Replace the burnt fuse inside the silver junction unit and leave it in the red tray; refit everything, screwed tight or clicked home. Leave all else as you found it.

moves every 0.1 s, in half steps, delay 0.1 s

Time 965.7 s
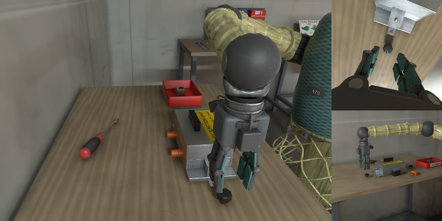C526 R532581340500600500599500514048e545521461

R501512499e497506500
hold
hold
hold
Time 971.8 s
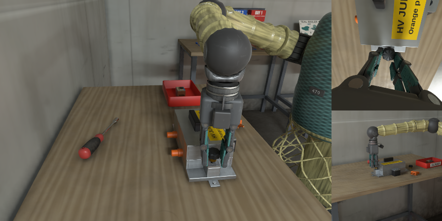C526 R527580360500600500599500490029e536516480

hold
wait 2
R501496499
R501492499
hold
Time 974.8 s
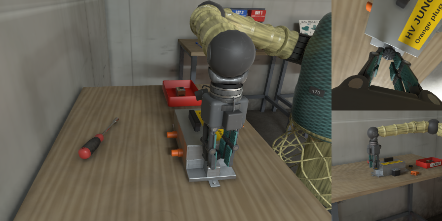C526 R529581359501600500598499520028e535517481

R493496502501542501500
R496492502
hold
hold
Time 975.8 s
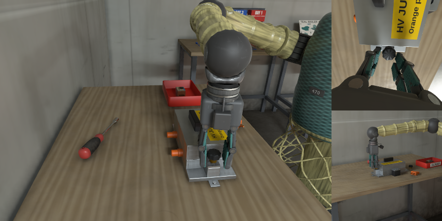C526 R528581360500600500599500489043e536516480

R501498499501498501500
R503498500500486500500
R504498501500472500500
R503498500500468500500
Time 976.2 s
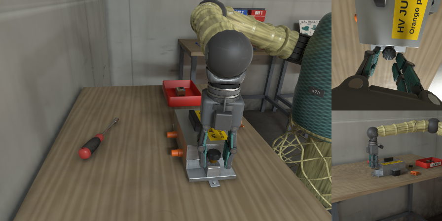C526 R528581359500600500600500494042e536516480

R503498500500472500500e497508500
R503500500500482500500
hold
hold
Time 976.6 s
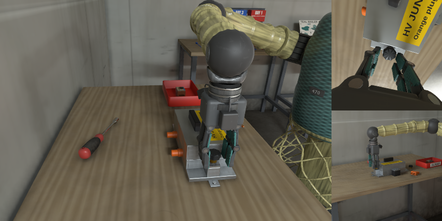C526 R528581359500600500599500514042e536517480

R500498500500502500493
R500500500
hold
hold
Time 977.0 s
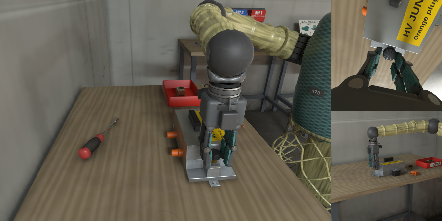C526 R528581359500600500599500513035e536517480

R500500497
R497508479
R495516463
R506514470
R518506495e500502500
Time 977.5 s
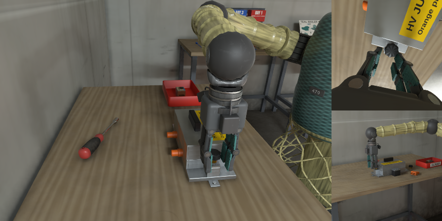C526 R528582356501600500599499513036e537518476

R514496532e486494533
R499498552e477494552
R484500539
R479500508
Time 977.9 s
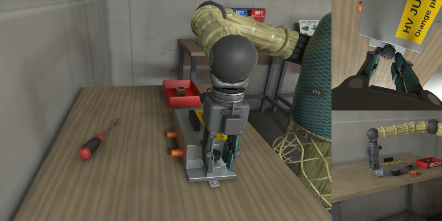C526 R529583360500600500599500513036e535518481

R488502468
R499504448e520514448
R508500461
R519498493
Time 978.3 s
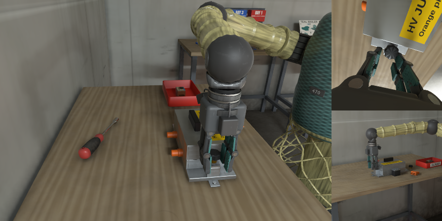C526 R528583356501600500599499513036e537519476

R516494530
R501498550
R484502536
R481502510e495510506
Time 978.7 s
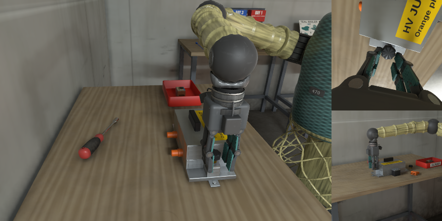C526 R529583360500600500599500513036e535517481

R489502471e508516470
R497502449e520512448
R509500460e517504464
R519496491
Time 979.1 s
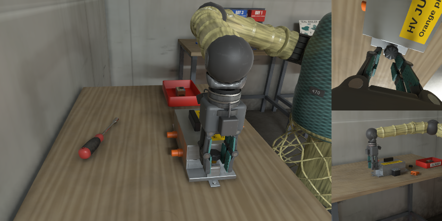C526 R528583356501600500599499513036e537519477

R516496530
R500498551
R484502539
R479502508e495510506
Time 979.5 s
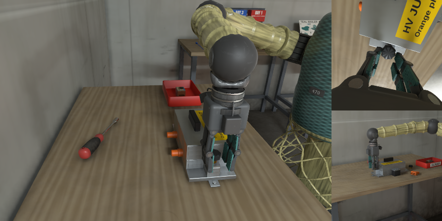C526 R529583360500600500599500513036e535517481

R487502470e508516470
R499502448e520514448
R509500460
R519498491
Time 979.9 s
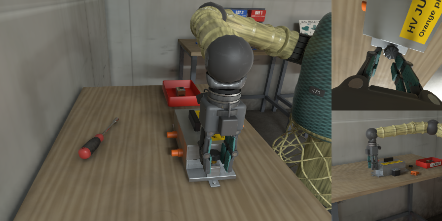C526 R528583356501600500599499513036e537519477

R516494530
R500498551
R484502539e484498539
R481502510e495508509
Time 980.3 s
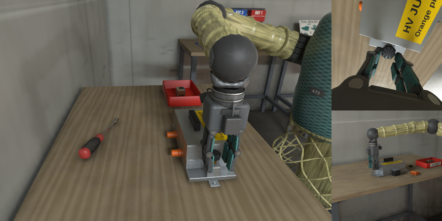C526 R529583360500600500599500514036e535517481

R487502470e510514468
R499504448e520514448
R509500460
R519498491
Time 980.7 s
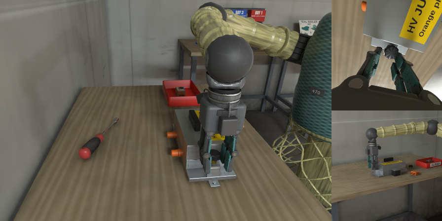C526 R528583356501600500599499513036e537519476

R516494530
R500498551
R484502539e482502538
R481502510
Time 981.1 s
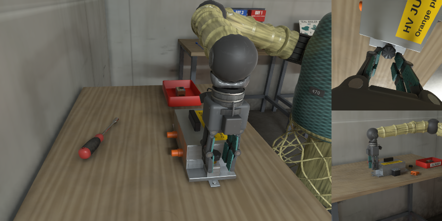C526 R529583360500600500599500514036e535517481

R487504470
R499504448
R509500460
R519498491e504498496
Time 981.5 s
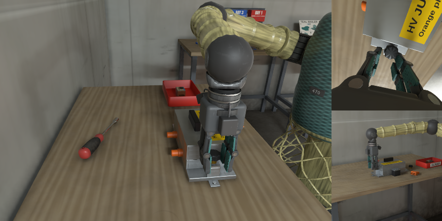C526 R528583356501600500599499513036e537519476

R516496530e486496533
R499498552e477494552
R484500539
R481500510
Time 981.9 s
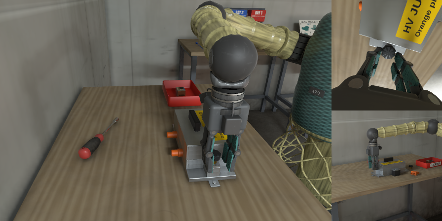C526 R529583360500600500599500514036e535518481

R487502470
R499504448
R509502460e516506461
R519498491e503500494
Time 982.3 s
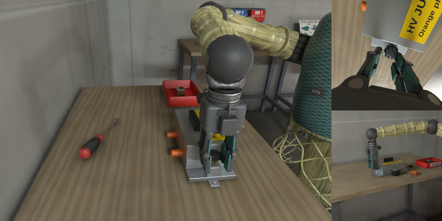C526 R528583356501600500599499513036e537518476

R516496530e488492532
R500498551e479490554
R484502539e484500539
R481500510
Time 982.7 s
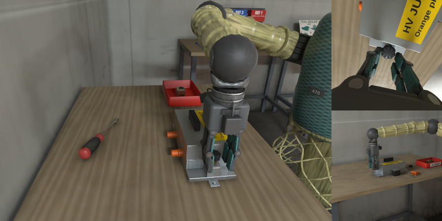C526 R529583360500600500599500514036e535518481

R487502470
R499502448
R509500460
R521496486e505498491
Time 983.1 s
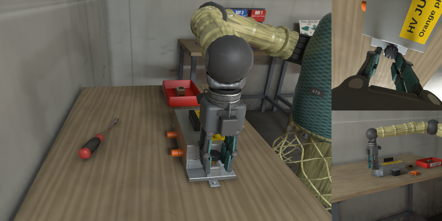C526 R528583356501600500599499513036e537519477

R519494503e497500503
hold
hold
hold
